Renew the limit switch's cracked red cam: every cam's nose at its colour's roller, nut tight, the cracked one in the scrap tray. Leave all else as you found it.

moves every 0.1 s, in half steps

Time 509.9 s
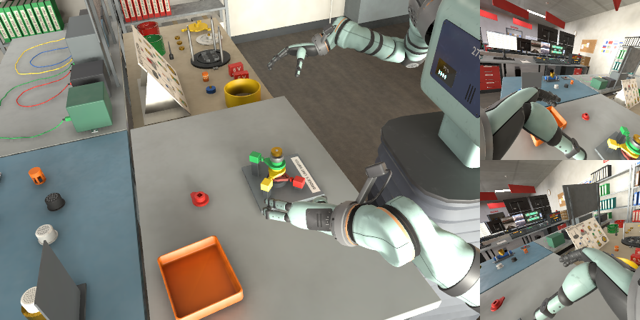C540 R524629501443552436425500566081t513490603i520589604m505590605e631638533 L517622362489558581599503511081t513510603i520411604m505411605e608624301

R502498500 L502496500
hold
Ri501500500
Rm501500500
Ri502500500m502500500
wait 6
Li501500500
Lm501500500
Li502500500m502500500
hold
hold
hold
hold
R500494498500498500500i500499500 L500494500498500500500i500501500
R491484483506492497500t500506501i500491501m500494500 L496476501487494496500t500494501i500509501m500506500
R479472465513484495500t500511501i500486501m500488500 L492452500472488491500t500489501i500514501m500512500
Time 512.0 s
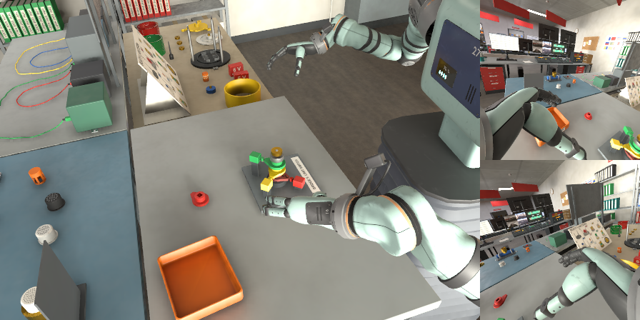C540 R522627498447555435422499563079t513493604i520583605m505586605e628636535 L516619361488564576599502514079t513507604i520417605m505414605e607621300

R465460446519476492500t500512501i500486501m500488500 L483428497457484488500t500488501i500514501m500512500
R458452433523470492500t500512500i500488500m500488500 L478416494450480485500t500488500i500512500m500512500
R456448429524466489500t500511500i500491500m500488500 L482426493457482488500t500489500i500509500m500512500
R455446425526464489500t500505500i500497500m500493500 L489444496468486492500t500495500i500503500m500505500
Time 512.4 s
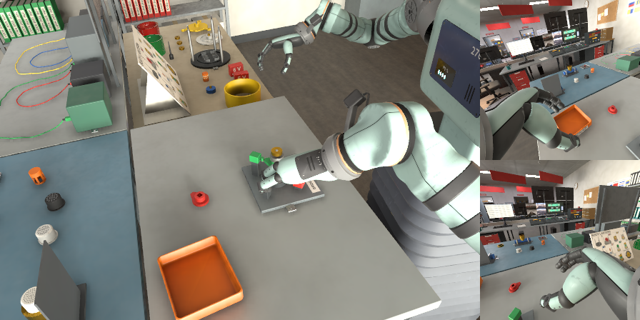C540 R513618483467569436410496542050t513507605i520568606m505571605e602624546 L512604360486586549596500527050t513493605i520432606m505429605e592598296

R457444423526464489500t500505500i500497500m500495500 L497468496483492495500t500495500i500503500m500505500
R458442422527466491500t500500499i500499500m500499500e364414484 L504486497t499500500i500501500m500501500
R463442424527466491500t501513499i500493499m500494499e375432463 Lt501487499i500507499m500507499
R463446426525468491500t500501500i500499500m500498500 Lt500499500i500501500m500502500
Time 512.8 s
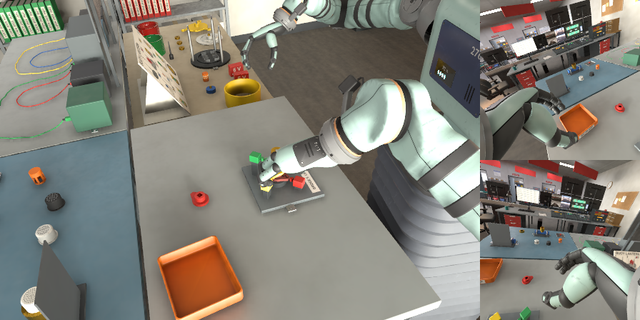C540 R504607467488584447402497517039t513514604i520564605m505566605e572606544 L511602359486588545596500529039t513486604i520436605m505434605e588592297

R468456439519474492500t500509499i500496499m500495499 Lt501491499i500504499m500505499
R477468458513480493500t499497500i500503500m500501500 Lt500503500i500497500m500499500
R492482477506488497500i500502500 Li500498500
R501492494
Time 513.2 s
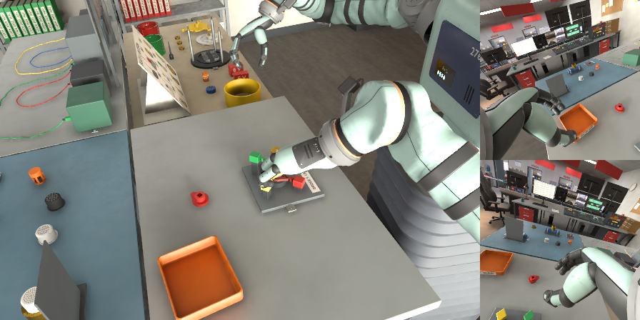C540 R499602460498588453400501505040t513513604i520566605m505566605e558598536 L511602359486588545596500529040t513487604i520434605m505434605e588592297

hold
hold
hold
hold
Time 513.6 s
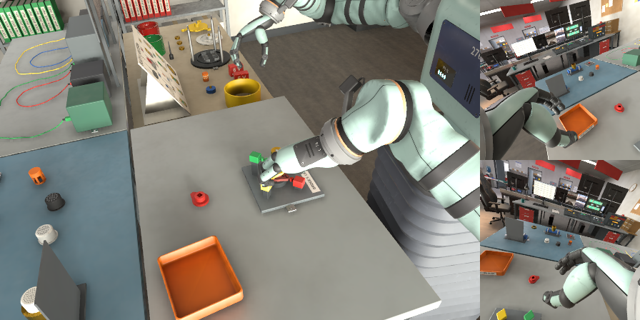C540 R500602460498588453400500505042t512512604i520566605m505566605e558598536 L512602359486588545596500529042t513488604i520434605m505434605e589592297

R502496498
L504496499
hold
hold
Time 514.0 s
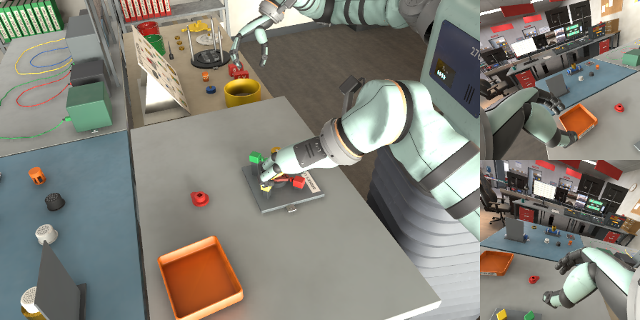C540 R500602459498588453400500505042t512512604i520566605m505566605e558598536 L512602359486588545596500529042t513488604i520434605m505434605e589592297

hold
R502496502
B499497502
B495486508
B490472516
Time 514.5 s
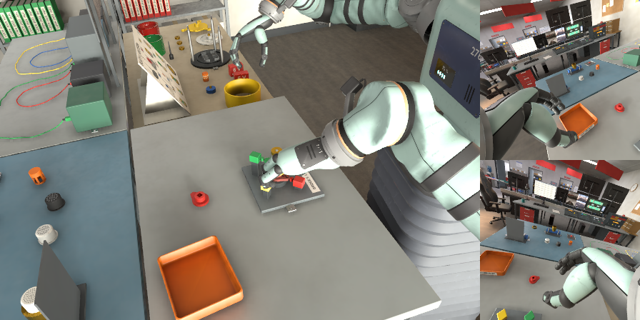C540 R499601459498588453400500505042t512512604i520566605m505566605e558598538 L512602359486588545596500529042t513488604i520434605m505434605e591592299

B485460523
B482452528
B481447531
B482448530
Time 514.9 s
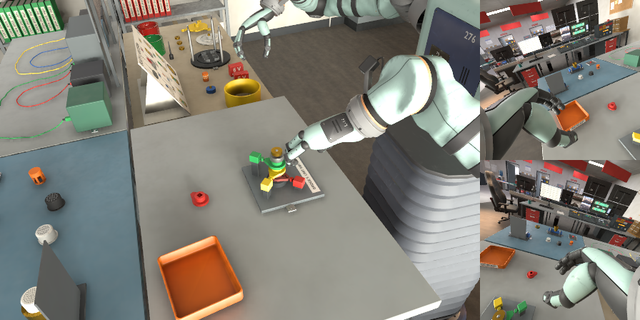C540 R503601472502588453400500496042t512512604i520566605m505566605e554598554 L524601374482588543593500538042t513488604i520434605m505434605e605592318

B484454527
B487463522
R499498484 B492476514
hold
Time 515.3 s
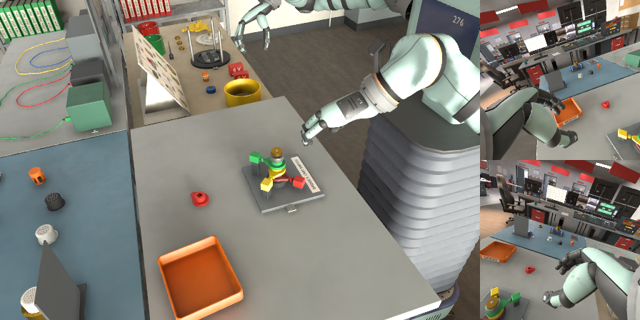C540 R502602482505588452401500489042t512512604i520566605m505566605e548598565 L530601385479589542590500544042t513488604i520434605m505434605e617592334

hold
hold
hold
hold
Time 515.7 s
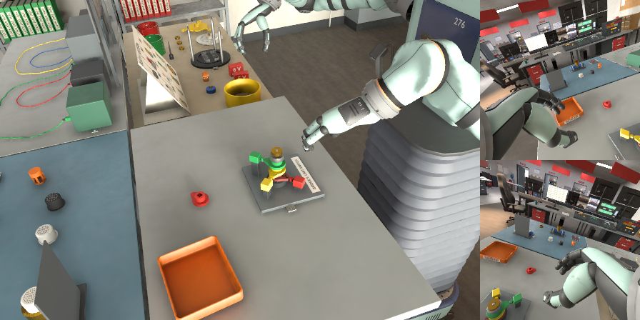C540 R502601479505588453401500489042t512512604i520566605m505566605e548598565 L530602381479588543590500544042t513488604i520434605m505434605e616592334

hold
hold
hold
hold
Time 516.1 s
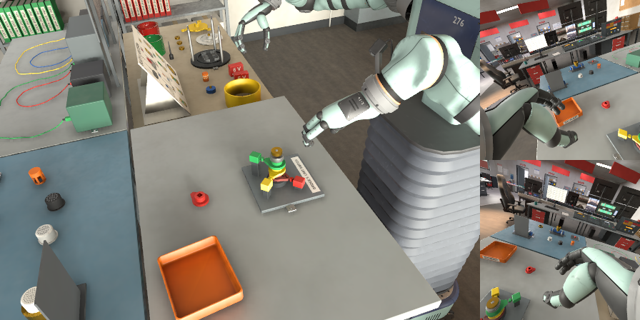C540 R503601481505588453401500489042t512512604i520566605m505566605e548598565 L530601384479588542590500544042t513488604i520434605m505434605e616592334

hold
hold
R502506502e502490510 L502506502e504494497
R503522504e501484518 L503520504e507494493
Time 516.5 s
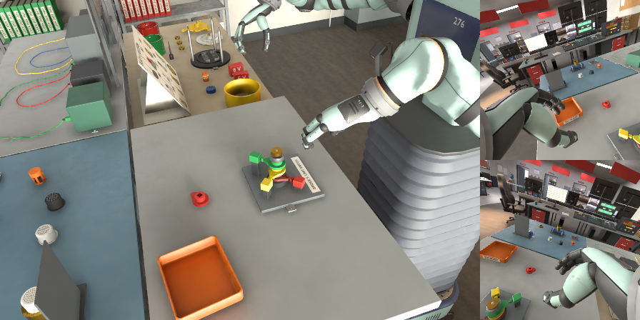C540 R502602480505588453401500489042t512512604i520566605m505566605e548597566 L530603383480588542590500544042t513488604i520434605m505434605e617591333

R503536504e500496518 L502534502e504506491
R500546500e499510515 L500546500e502520491
R498552500e500516512 L500552498e503526493
R500552500500500498500e500520510 L500552498e501528494
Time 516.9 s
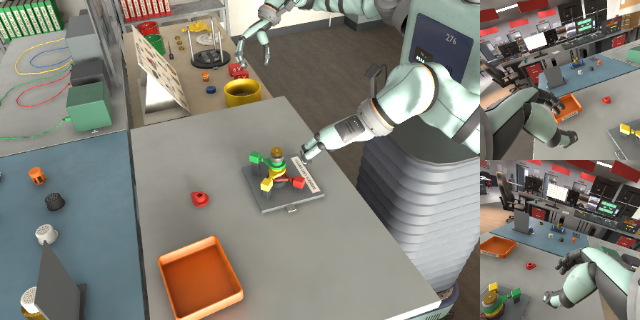C540 R502614480505588453401500489042t512512604i520566605m505566605e549598570 L530614383479588542590500544042t513488604i520434605m505434605e618595331

R504542499e497522507 L502544502e499528494
R504536501e497524505 L504536501500500500500e497528494
R502532502e497522505 L504532501e497528494
R502534502e497520505 L504532501e497526494
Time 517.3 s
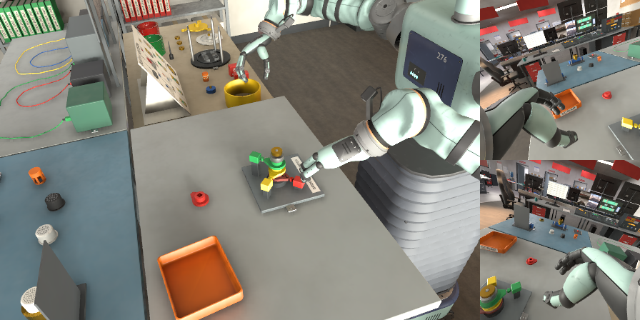C540 R502623480506588453401501489042t512512604i520566605m505566605e548603572 L530623383480588542590500544042t513488604i520434605m505434605e618601330

R504532501e497522505 L504532501e497524494
R504520501500500502500e496516503 L502520502e497520494
R504504501e498502502 L504504501e500506498
R504494501e500496500
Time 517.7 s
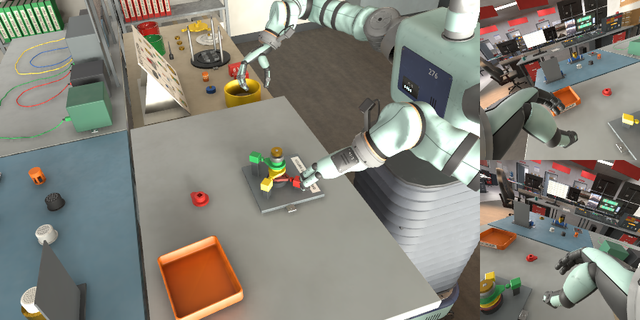C540 R502628480505588453401500489042t512512604i520566605m505566605e548606573 L530629383480588542590500544042t513488604i520434605m505434605e618604329

hold
hold
hold
R509518472510506500500
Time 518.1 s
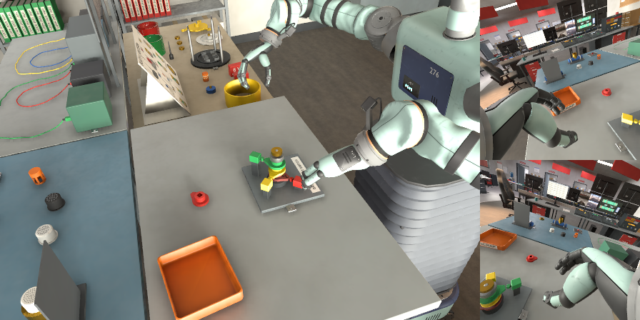C540 R503628481505588453401500489042t512512604i520566605m505566605e548605573 L531628383479588542590500544042t513488604i520434605m505434605e619604329

R519536441520514500500
R530546411531520500500
R538556391539524501500
R541560384541524500500
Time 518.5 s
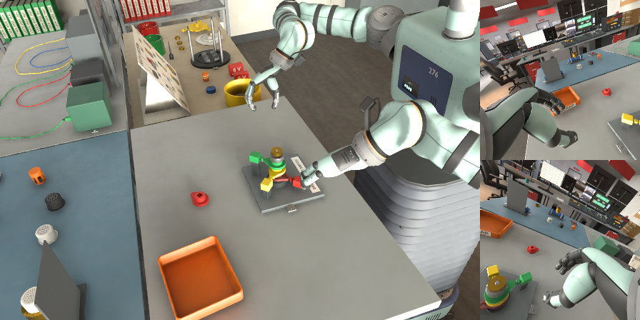C540 R508639463501596473400502504042t512512604i520566605m505566605e530606548 L530628383480588542590500544042t513488604i520434605m505434605e618604329

R538556391541524500500
R530544415533520500500
R522532443522514500500
R515518471512508498500
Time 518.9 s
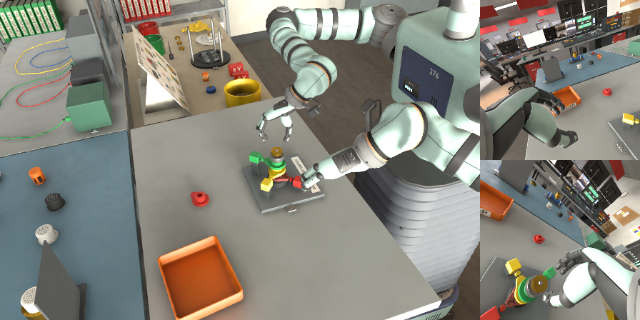C540 R514650444499600498402499519042t512512604i520566605m505566605e524599514 L531628383480588542590500544042t513488604i520434605m505434605e619604329

R506506491
R502502500
hold
hold
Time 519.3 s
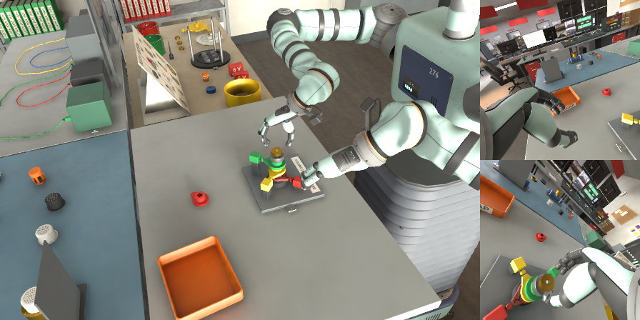C540 R514651442500600500402500520042t512512604i520566605m505566605e524599511 L530628383480588542590500544042t513488604i520434605m505434605e619604329

hold
hold
hold
R502496508
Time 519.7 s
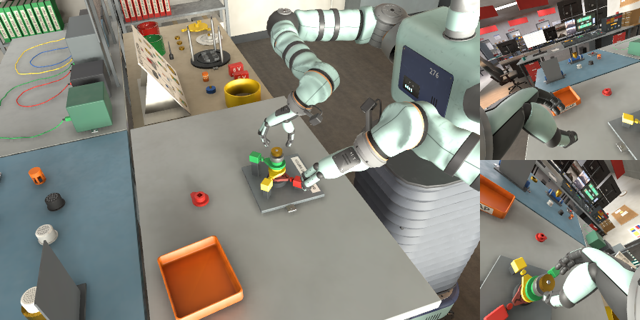C540 R514651442500600500402500520042t512512604i520566605m505566605e524599511 L531628383480588542590500544042t513488604i520434605m505434605e619604329

hold
R503498504
hold
hold
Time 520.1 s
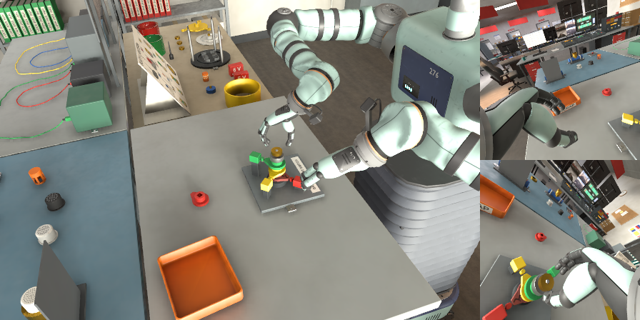C540 R514651443500600499402500520042t512512604i520566605m505566605e524599511 L530628383480588542590500544042t513488604i520434605m505434605e619604329

R500514502e498524498
R500530500502500502500t500503500i500497500m500498500
R500528502t501506500
R502520502500500500500t502523495i499489498m500490497 L500496502
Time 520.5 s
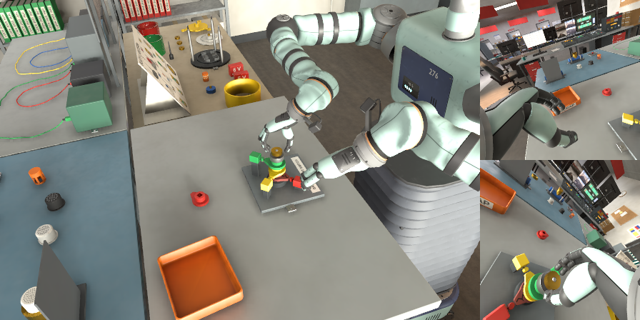C540 R514657442500600501402499520036t513516604i520564605m505565605e524603510 L530628383480588542590500544042t513488604i520434605m505434605e619604329

R502510502t500501500i500499500m500499500
Rt501515497i499491499m500492499
R501498504t499493502i501503501m500503502
Rt499492501m500502501
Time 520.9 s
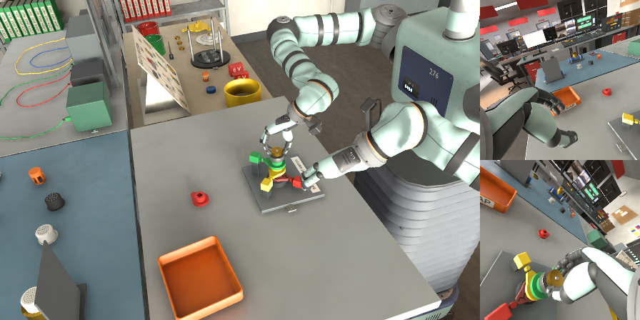C540 R514658442500600500402500520028t513520604i520561605m505561605e524604510 L530628383480588542590500544042t513488604i520434605m505434605e619604329

Rt500502500i500498500m500499500
Rt502521494i499489498m500490497
Rt504535486i498482495m499483494
Rt500501500i500499500m500501501
Rt502514496i499492498m500495498
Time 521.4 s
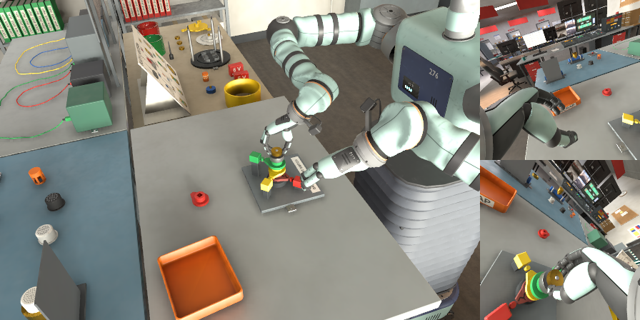C540 R514658442500600500402500520024t512523604i520559605m505559605e524605510 L530628383480588542590500544042t513488604i520434605m505434605e619604329

Rt504527489i498485495m500488495
R500498502500496500500t505534484i498481494m500483493
R500496502500474500500i498481494m499484494
R502496502498450500500t506534483i498481494m499484494
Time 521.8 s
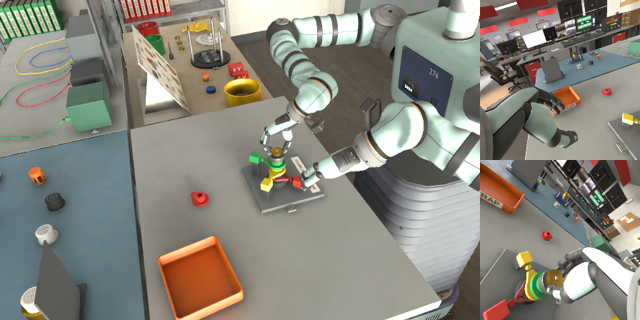C540 R514658442500600501401500512021t513524604i520558605m505557604e524607513 L530628383480588542590500544042t513488604i520434605m505434605e618604329

R502496502498440500500i497480493
R500496502500438500500t503534483
R500498502500438500500
R502496500498438500500t497533483m501487494
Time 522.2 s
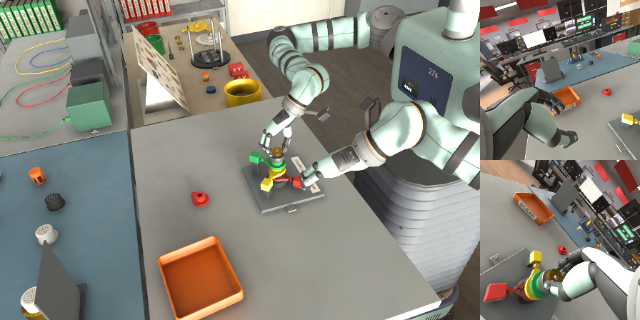C540 R514658443500600501406500466019t521525604i519559605m503554604e524617525 L530628383480588542590500544042t513488604i520434605m505434605e619604329

R504496499498436500500
R504498499500436500500t492533484i498479493m502489495
R504496497500436500500e511526535
R504496499500440500500t492530486i499480494m502488495
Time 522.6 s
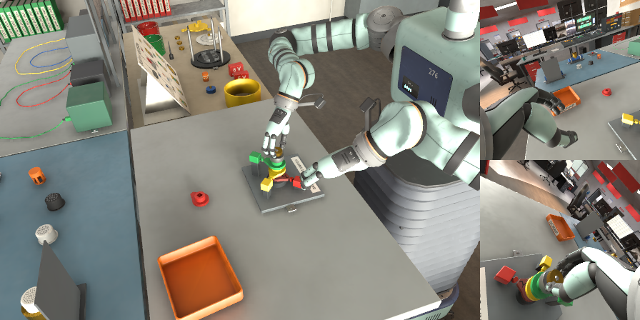C540 R514658443499600500436500423021t515524604i519558605m504557605e527623534 L530628383480588542590500544042t513488604i520434605m505434605e619604329

R502498500500464500500t496532485m501486494
Ri498482494m500484493
R500498502500498500500t504534483m499483492
Rt506534483
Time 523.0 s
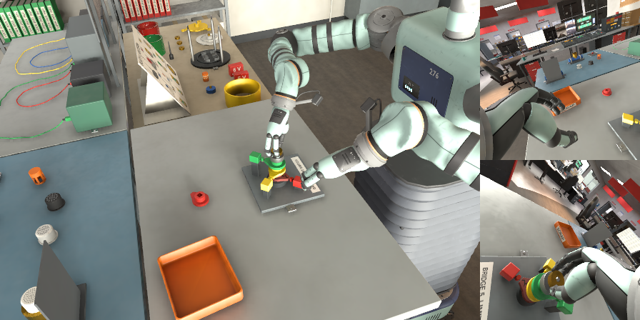C540 R514658442499600500445500417020t508524604i522555605m505558605e527624536 L531628383480588542590500544042t513488604i520434605m505434605e619604329

hold
R498498502500498500500t505526489i496488496m500486495
R498498502500480500500t502509498i499496499m500495499
R499498504500456500500t500499500i500501500m500501500
R501498504502430500500i501501500
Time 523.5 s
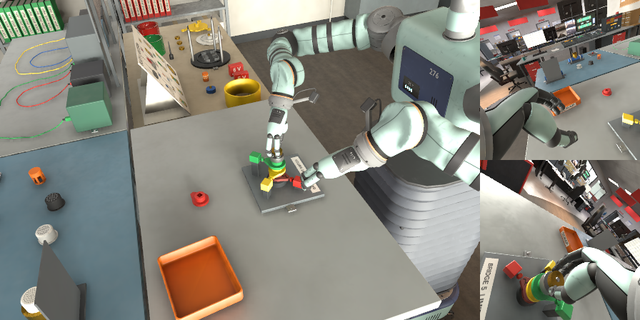C540 R514658442500600499460499408023t509522604i522556605m504559605e528625537 L530628383480588542590500544042t513488604i520434605m505434605e618604329

R500498502502410500500t499500500i500501500m500501500e502516487
R500496502500400500500
R500496502498398500500
R502496502498398500500t499501499
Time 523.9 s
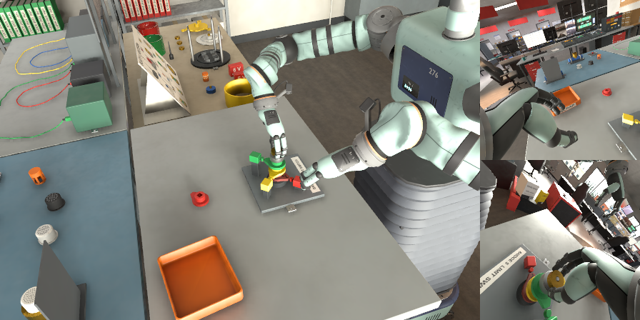C540 R514658443500600500531500405025t508521604i522558605m504560605e527627531 L530628383480588542590500544042t513488604i520434605m505434605e619604329

R502496502500400500500t499501499
R502496500500400500500t499502499
R504496499500402500500t504501500i498499500m501500500
R504496501500420502500t501500500i499500500
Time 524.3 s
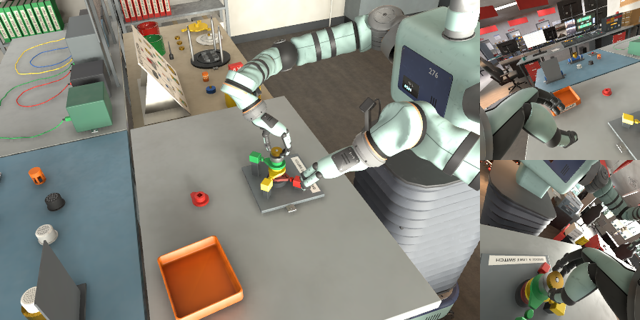C540 R514657443501600499588499452026t508520604i522558605m504560605e525623515 L530628383480588542590500544042t513488604i520434605m505434605e619604329

R504496501500448502500t499500500i501501500m500501500
R503496504500494502500t498500500i501502500m499502500
R503496504502540502500t499499500i501503500m499503500
R503498506502580502500t499498500i500503500m500503500
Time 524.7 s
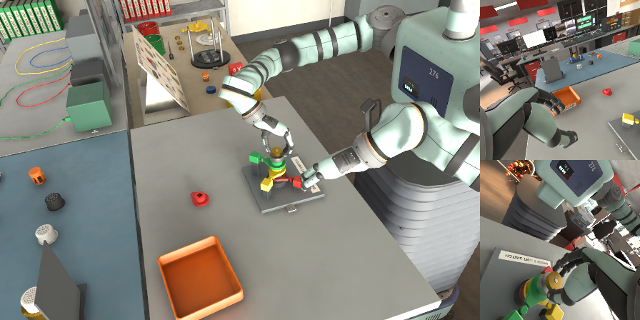C540 R514657442501600500591499459029t508519604i522560605m504562605e525623513 L530628383480588542590500544042t513488604i520434605m505434605e619604329

R501500506500604502500t500498500i500503500m500501500
R501498504500614500500m500499500e511526588
R503496504500616500500t502498500i499502500m500499500
R502498502500618500500t503499500i499501500m501500500
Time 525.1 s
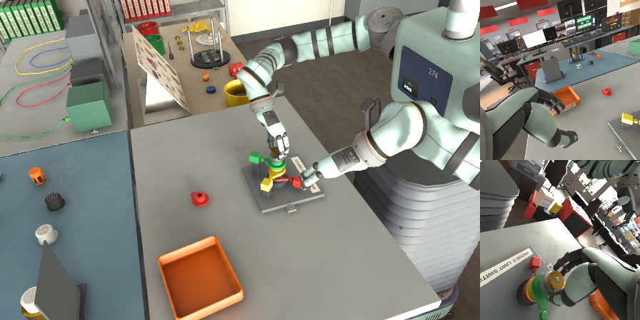C540 R514657443500600501541501409033t508517604i522562605m504562605e527627531 L530628383480588542590500544042t513488604i520434605m505434605e619604329

R502498502498616500500t504499500i498500500e506486544
R504498501498614500500
R504498501500616500500
R502496500500618500500t501500500
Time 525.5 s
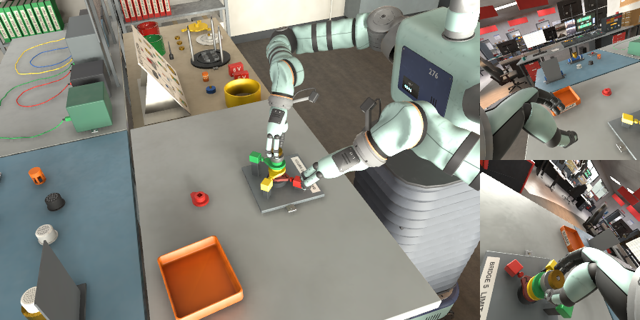C540 R514658443500600501445501416034t512516604i520563605m505563605e527622536 L530628383480588542590500544042t513488604i520434605m505434605e619604329

R500496500500618502500e483470432
R502496500500616502500
R502496500500612502500t501502500i500497500m500498500
R500494500502592502500t501504500i500495500m500495500
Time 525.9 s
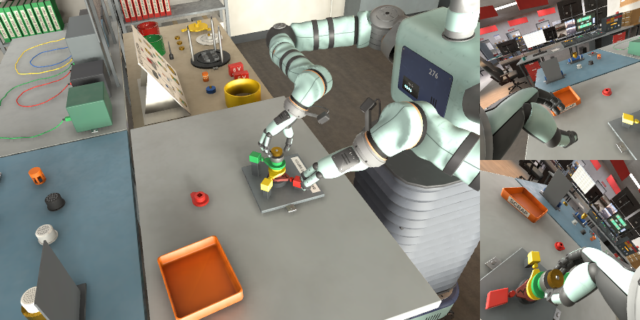C540 R514658442500600499401500489034t512516604i520562605m505562605e524612519 L530628383480588542590500544042t513488604i520434605m505434605e618604329

R500494502502562502500i500495500
R501496504502512502500t500504500m500496500
R503496504500462500500t500504499i499497499m500499499
R503496504500422498500t501517495i499491497m500493497
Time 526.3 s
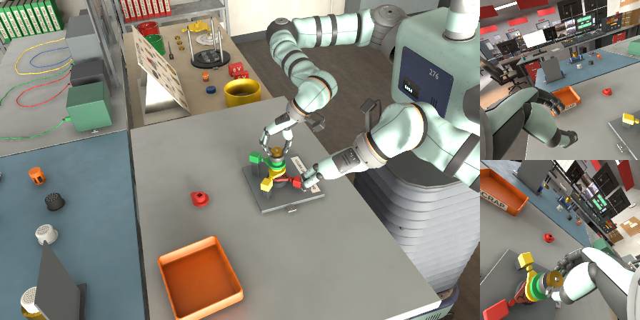C540 R514657442500600500400500501026t513521604i520559606m505559605e523609516 L530629383480588542590500544042t513488604i520434605m505434605e618604329

R503498504500396498500t503527489i498485495m500487494
R503498504498384500500t503529488i498483495m500485494
R503496504498382500500t503529487i497482494m499484493
R502496502498382500500t503529488m499484494
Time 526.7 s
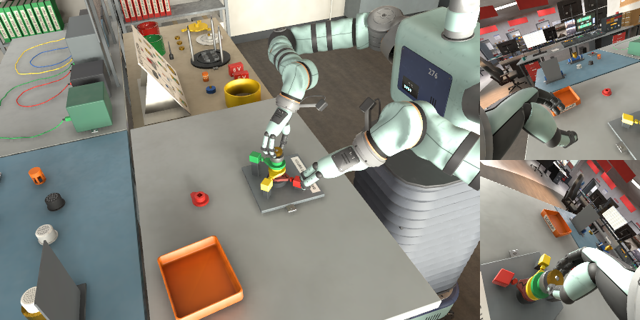C540 R514657443500600501433501426021t513524603i520558605m505558604e526622534 L530628383480588542590500544042t513488604i520434605m505434605e619604329

R502496502498382500500t502524490i498484495m500485495
R500496502498384498500t502520494i499487497m501489497e506526497
R500496502498384498500t501515496i499490498m501492498
R502496502498384498500t501510497i499492498m501494498
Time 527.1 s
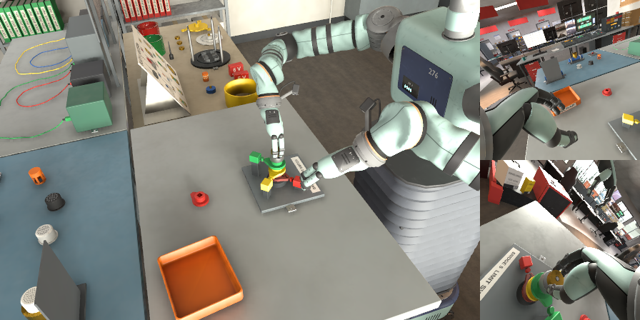C540 R514657443500600501515501401022t513524604i520558605m505558605e528626534 L530628383480588542590500544042t513488604i520434605m505434605e619604329

R504496501498384500500t500506498i499494498m501495498
R504496501498384500500t500504499i499496499m501497499
R504496501498388500500t501503500i499498500m500498500
R504496501498408500500t501502500i500499500m500499500
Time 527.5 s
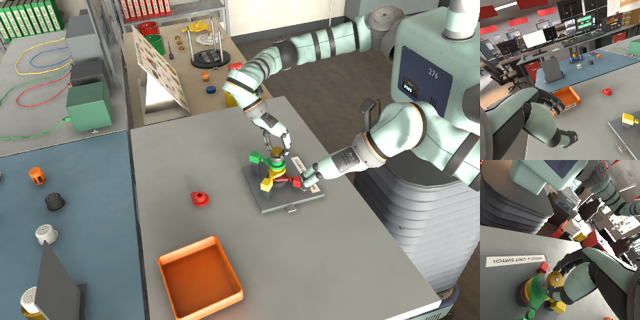C540 R514657442500600500586499448024t512521604i520557605m505558605e525624516 L530629383480588542590500544042t513488604i520434605m505434605e619604329

R504496501500438500500t500501500i500501500m500501500
R503496504502490502500t499501500i501502500m500502500
R503498504502540502500t499500499i500503500m500503500
R503498504500580502500t499499499i500503500m500503500
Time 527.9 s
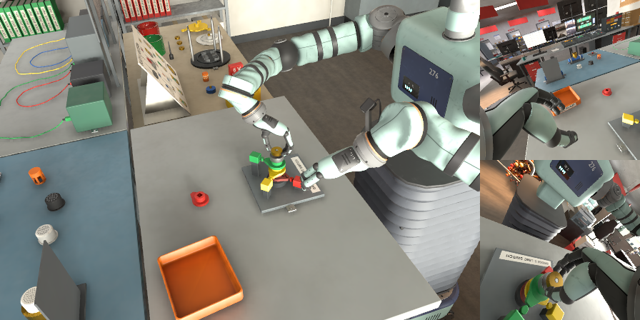C540 R514657442500600500591500459028t512519604i520559605m505560605e525622513 L530628383480588542590500544042t513488604i520434605m505434605e619604329

R503498504500604500500t500498499i500503500m500503500
R503498504500614500500e511524589
R503496504500618500500m500501500
R503496504498618500500t500498501
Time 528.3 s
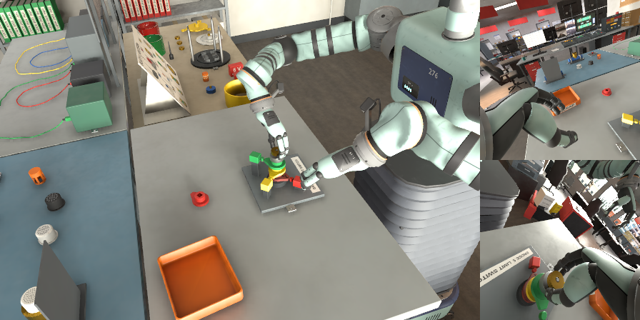C540 R514657443500600501530501405032t512518603i520562605m505563605e527626531 L530628383480588542590500544042t513488604i520434605m505434605e619604329

R502496502498616500500e507484546
R504496499500614500500
R504498499500616500500
R502498500498618500500e488476460
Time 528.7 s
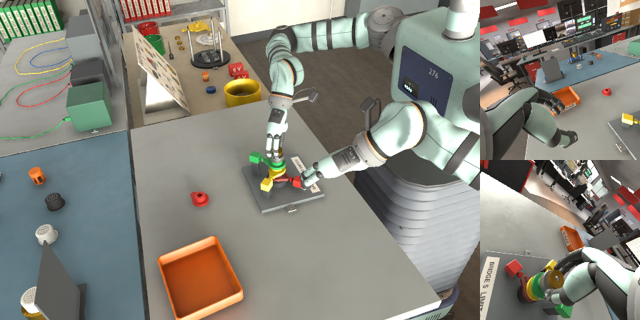C540 R514657443500600501445501416034t512516604i520562605m505563605e527620536 L530628383480588542590500544042t513488604i520434605m505434605e619604329

R502496500498618502500
R502496500500616502500
R502496502502612502500t501503500i500497500m500497500
R502494502502592502500t501505500i500495500m500495500
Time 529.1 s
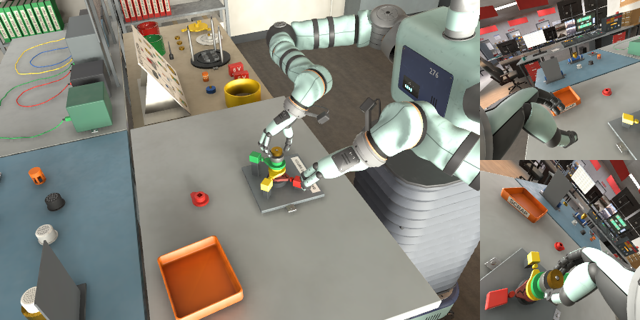C540 R514658442501600499402500478034t512516604i520562605m505563605e524611519 L530628383480588542590500544042t513488604i520434605m505434605e618604329

R500494502502566502500m500495500
R501496504502536500500t501512498i499495499m500495499
R503496504500512500500t502526491i498487496m500489495
Rt503526490m500489495
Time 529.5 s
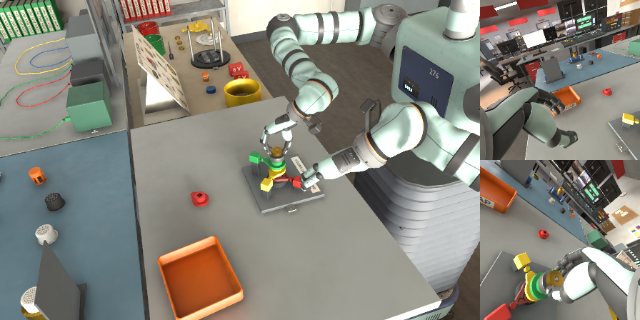C540 R514657442500600500402500520023t513522604i520558605m505558605e524603510 L530628383480588542590500544042t513488604i520434605m505434605e618604329

Rt503524491i498486496m499487495
R503496504500496500500t503521493i498487497m499489496
R502496502500476500500t502518494i498489497m499490497
R502496502500450500500t502513496i498492498m500493498
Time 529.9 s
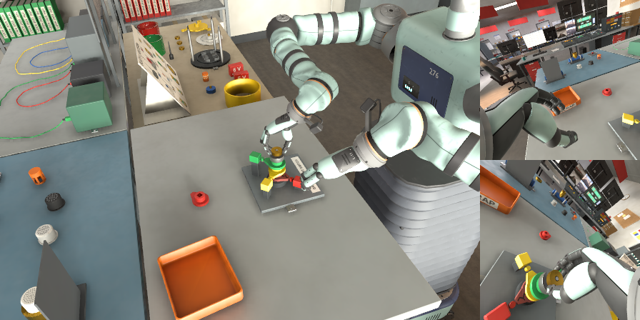C540 R514657442500600500401500512022t513523604i520558605m505558605e524605512 L530628383480588542590500544042t513488604i520434605m505434605e619604329

R503498504500420498500t501509498i499493499m500495499
R503498504500396498500t500506499i499495499m501497499
R503498504498386500500t500504499i500496499m501497499
R503498504498382500500t499503499m501498499
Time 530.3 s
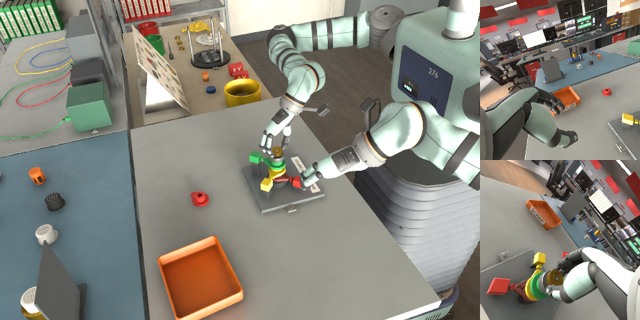C540 R514657442500600501412501452024t513522604i520559606m505558605e525618530 L530628383480588542590500544042t513488604i520434605m505434605e619604329

R503496504498382500500t499502499i500496499e517538554
R502496502498384498500t500505499i499494499m500496499
R502498502498384498500t501510498i499491498m500493498
R502496502498384498500t502517495i498489497m500490497
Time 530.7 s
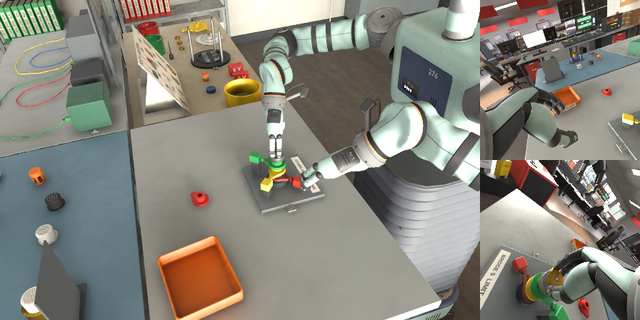C540 R514657443499600501493501400024t513522604i520559605m505558605e528624536 L530628383480588542590500544042t513488604i520434605m505434605e619604329

R502496502498384498500t502518495i498488497
R504496501498382500500t501516495i498490497
R504496501498382500500t501514496i499491498m500492497
R504496501500388500500t501510497i499494498m500495498
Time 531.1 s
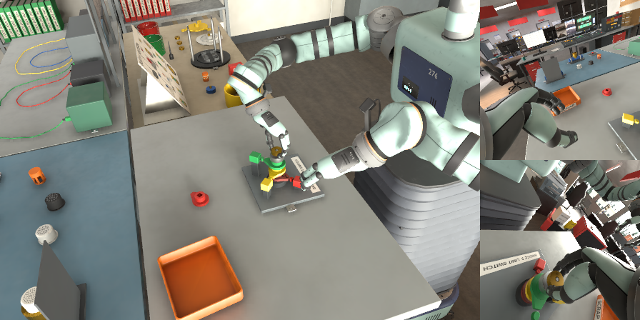C540 R514657443500600500565500424023t512522604i520557605m505558605e525624521 L530628383480588542590500544042t513488604i520434605m505434605e619604329

R504494501500408500500t501504500i500498500m500498500
R504496501500438500500t501500500i500501500m500501500
R505496503500490502500t500500499i500502500m500502500
R503496506502540502500t499500499i500503500m500503500
